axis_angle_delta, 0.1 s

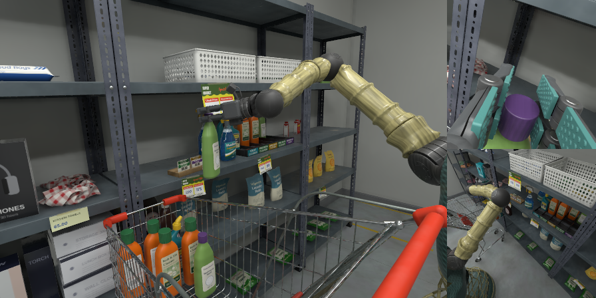R 811 -376 649, 82 -55 -14, -56 -83 0, 28. Base. Camera 824 506 709, -8 -98 -21, -100 9 -4

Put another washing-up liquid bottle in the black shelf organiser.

position: -5.0 -3.3 0.2; rotation: 0.01 0.00 1.00 4.5; gripper: 0.0
base: 0.0 0.0 0.0
